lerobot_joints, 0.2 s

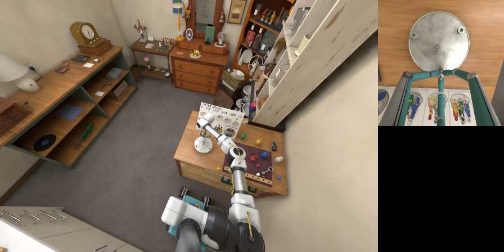R joints 74 -4 -93 52 77 -78 -7, 663 100 872, 2 0 -100, 42 91 0, 7, tips 0 -10 198, 8 6 198, -8 5 198. Torso joints 459. Base. Camera 46 23 1971, 51 20 -84, 37 -93 0
{"j1.pos": 73.8, "j2.pos": -4.4, "j3.pos": -92.8, "j4.pos": 51.7, "j5.pos": 76.8, "j6.pos": -78.4, "j7.pos": -6.9, "grip.pos": 4, "thumb_x.pos": 0.0, "thumb_y.pos": -9.9, "thumb_z.pos": 198.3, "index_x.pos": 8.5, "index_y.pos": 5.5, "index_z.pos": 198.2, "middle_x.pos": -8.3, "middle_y.pos": 5.1, "middle_z.pos": 198.2, "t1.pos": 458.9, "forward.pos": 0.0, "left.pos": 0.0, "turn_left.pos": 0.0}

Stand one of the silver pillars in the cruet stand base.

{"j1.pos": 73.2, "j2.pos": -4.9, "j3.pos": -92.9, "j4.pos": 50.6, "j5.pos": 76.5, "j6.pos": -77.9, "j7.pos": -7.4, "grip.pos": 8, "thumb_x.pos": 0.0, "thumb_y.pos": 6.4, "thumb_z.pos": 192.3, "index_x.pos": -14.3, "index_y.pos": -6.8, "index_z.pos": 188.0, "middle_x.pos": 14.7, "middle_y.pos": -6.9, "middle_z.pos": 187.2, "t1.pos": 458.9, "forward.pos": 0.0, "left.pos": -0.2, "turn_left.pos": 0.0}
